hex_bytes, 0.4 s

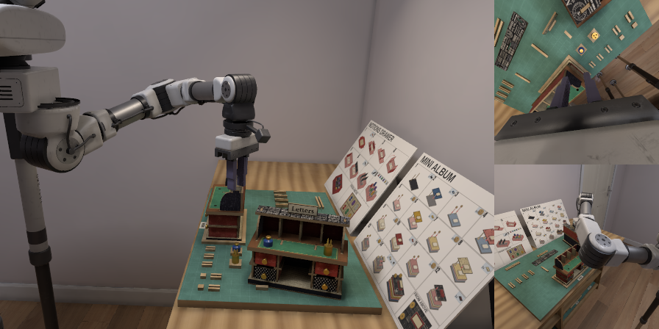R -14 313 875, 0 100 1, -59 1 -81, 27. Base. Camera 506, 1 29 96, 100 -3 0

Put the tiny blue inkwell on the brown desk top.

87F87D8AC7F9802B9FB61800800800
